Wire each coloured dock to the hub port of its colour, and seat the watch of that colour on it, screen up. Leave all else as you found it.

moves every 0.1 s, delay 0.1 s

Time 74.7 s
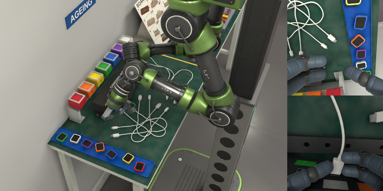C545 R485808582493600496485494401016t500484629i512518630m488517631e571743581 L472773495486598514431500427025t500522630i512479631m488479631e570734467

Rt500490502
hold
Rt500495501
R499500501500502498500
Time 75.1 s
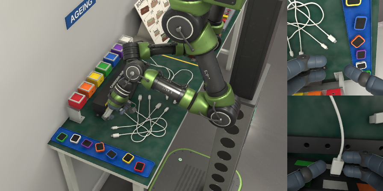C545 R485808582493600495485494401023t500478630i512518630m488519630e571743581 L472773495486598514431500427025t500522630i512479631m488479631e570734467

R500501501501507495500t500498501
R500501500502512493500m500499500
R501501499503515491500t500501500
R502501498503516491500t500503499
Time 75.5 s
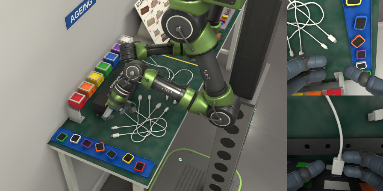C545 R485808582499600498474498404025t500476630i512518630m488519630e565742580 L472773495486598514431500427025t500522630i512479631m488479631e570734467

R502501497504516491500t500504499
R502500498503514492500
hold
hold
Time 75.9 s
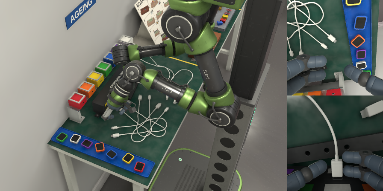C545 R485809582508600501459504409021t500480630i512518630m488518630e558741579 L471773495486598514431500427025t500522630i512479631m488479631e570734467

hold
Rt500505500i500495500m500495500
hold
Rt500505500m500498500
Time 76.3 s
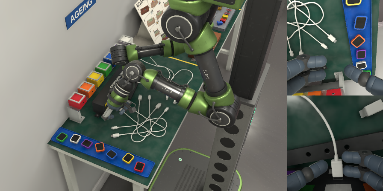C545 R485809582509600501458505409016t500483630i512516630m488516631e557741579 L472773495486598514431500427025t500522630i512479631m488479631e570734467

R501500500t500505500i500495500m500501500
Rt500501500i500495500
Ri500499500m500499500
Rt500508495i500495497m500492497
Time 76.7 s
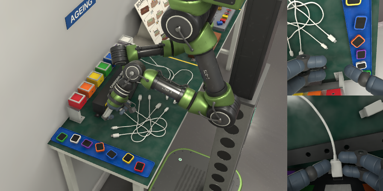C545 R485809582509600501458505409013t500485630i512513631m488517631e557741579 L472773495486598514431500427025t500522630i512479631m488479631e570734467

Rt500516489i500490493m500487493
hold
Ri500490494m500487493
R500500501501500502500t500515490i500489494m500485493
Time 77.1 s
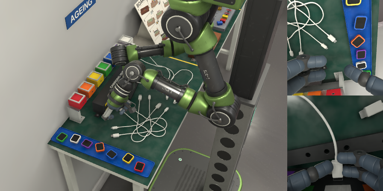C545 R486809582509600501458505409007t500489627i512511629m488516630e557741579 L472773495486598514431500427025t500522630i512479631m488479631e570734467

R498500500503500505500t500516488i500487493m500484492
R496500501503500506500t500517487m500483491
R493500502i500487493
R490500504
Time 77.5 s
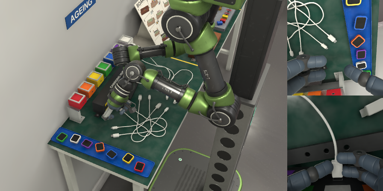C545 R485809582504600503458505409007t500489627i512511629m488515630e559741579 L472773495485598514431500427025t500522630i512479631m488479631e570734467

R487500506
R484499507
R482499508
R484500507
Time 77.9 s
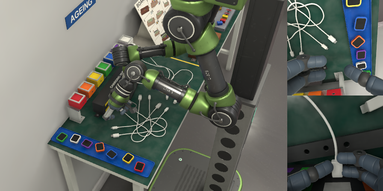C545 R484809582504600503459505409007t500489627i512510628m488515630e558741579 L473773495485598514431500427025t500522630i512479631m488479631e570734467

R484500507
hold
hold
R492500503
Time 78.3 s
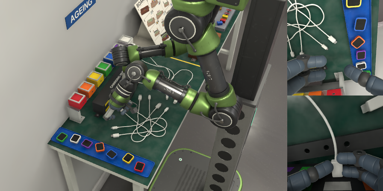C545 R484809582504600504459505409007t500489627i512511628m488515630e557741579 L473773495485598514431500427025t500522630i512479631m488479631e570734467

R499500500
R500500500500502501500t500511492i500492496m500488494
R500500500t500500498i500501500m500497498
Rt500492502i500508502m500503500
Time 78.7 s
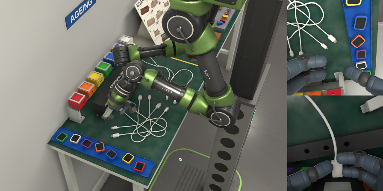C545 R484809582503600504458504409008t500488627i512510628m488515630e559741579 L471773496486598514431500427025t500522630i512479631m488479631e570734467

Rt500491503i500509503m500504501
Rt500491503i500510503m500504501
Rt500496502i500508503
Rt500499500i500503501m500503500
